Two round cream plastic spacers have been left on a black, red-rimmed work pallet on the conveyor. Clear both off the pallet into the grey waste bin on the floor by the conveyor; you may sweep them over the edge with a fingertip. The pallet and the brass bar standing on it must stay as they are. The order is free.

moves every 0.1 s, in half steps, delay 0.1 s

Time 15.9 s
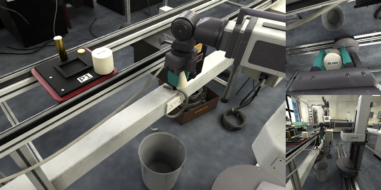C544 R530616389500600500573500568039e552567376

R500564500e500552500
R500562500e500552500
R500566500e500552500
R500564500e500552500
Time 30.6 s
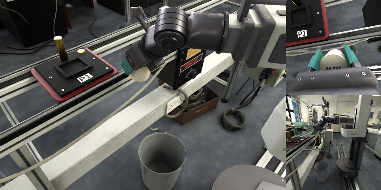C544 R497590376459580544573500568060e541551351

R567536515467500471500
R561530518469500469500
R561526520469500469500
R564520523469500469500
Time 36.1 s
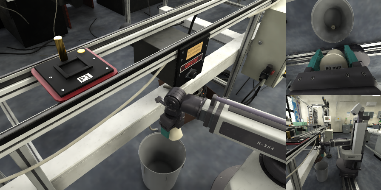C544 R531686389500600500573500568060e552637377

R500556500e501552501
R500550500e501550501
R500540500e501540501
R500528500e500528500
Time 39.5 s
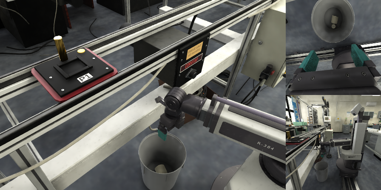C544 R531685389500600499573500568094e552636377

hold
hold
hold
hold
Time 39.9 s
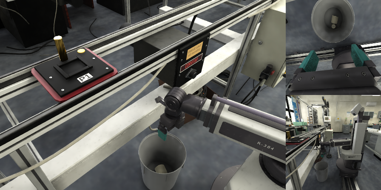C544 R531685389500600499573500568094e552636377

hold
hold
hold
hold
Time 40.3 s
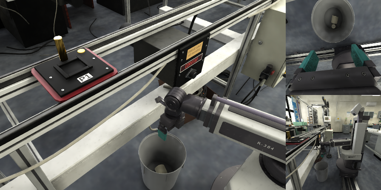C544 R531685389500600499573500568094e552636377

done
